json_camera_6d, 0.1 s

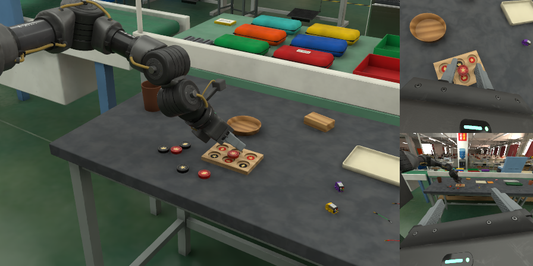R -279 155 372, 53 -36 77, 83 3 -55, 110. L 85 20 1147, 63 46 63, 45 44 -77, 42. Camera 641, 0 -87 -50
{"right": {"position": [-0.279, 0.155, 0.372], "rotation": [-0.175, -0.933, -0.314, 0.832, 0.030, -0.553], "gripper": 0.110}, "left": {"position": [0.085, 0.020, 1.147], "rotation": [0.630, -0.773, -0.071, 0.454, 0.441, -0.774], "gripper": 0.042}}

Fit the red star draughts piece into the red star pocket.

{"right": {"position": [-0.279, 0.155, 0.372], "rotation": [-0.174, -0.933, -0.314, 0.832, 0.031, -0.553], "gripper": 0.110}, "left": {"position": [0.080, 0.021, 1.147], "rotation": [0.633, -0.770, -0.076, 0.446, 0.443, -0.778], "gripper": 0.042}}
